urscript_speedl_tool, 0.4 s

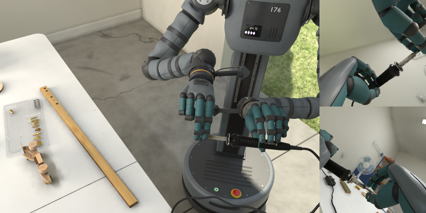R 91 533 501, -13 66 -74, -12 -75 -65, 12, tips 15 34 125, 24 60 125, 6 60 125, -10 40 66, -21 39 59. L 225 534 481, -3 9 -100, 3 100 9, 15, tips 15 -30 124, 21 -61 126, 4 -61 126, -13 -58 121, -28 -57 109. Camera 771, 0 67 74, 100 0 0

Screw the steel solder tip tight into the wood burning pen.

speedl(in_tool([0.001, -0.003, -0.007, 0.01, -0.03, 0.03]), a=5) # right
rq_move(224) # right
set_thumb([0.000, 0.000, 0.000]) # right
set_index([0.000, 0.000, 0.000]) # right
set_middle([0.000, 0.000, 0.000]) # right
set_ring([0.000, 0.000, 0.000]) # right
set_little([0.000, 0.000, 0.000]) # right
speedl(in_tool([0.000, 0.000, 0.000, 0.00, 0.00, 0.00]), a=5) # left
rq_move(255) # left
set_thumb([0.000, 0.000, 0.000]) # left
set_index([0.000, 0.000, 0.000]) # left
set_middle([0.000, 0.000, 0.000]) # left
set_ring([0.000, 0.000, 0.000]) # left
set_little([0.000, 0.000, 0.000]) # left
